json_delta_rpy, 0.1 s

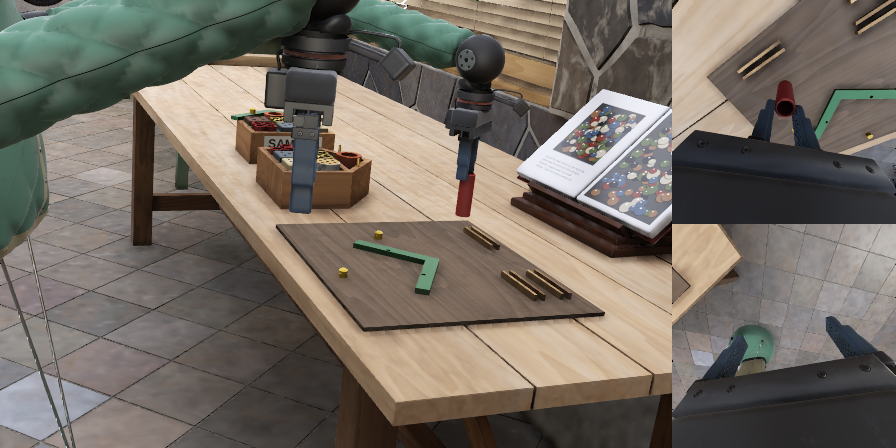R 639 -541 1076, 0 0 -100, 0 -100 0, 110. L 917 181 932, 0 0 -100, -42 -91 0, 26. Camera 661 -1408 1310, 2 95 -30, 100 1 9

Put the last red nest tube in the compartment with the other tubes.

{"right": {"position": {"x": -0.2, "y": -0.1, "z": 0.0}}, "left": {"position": {"x": -15.4, "y": 13.3, "z": 8.9}, "grip": 0.18}}
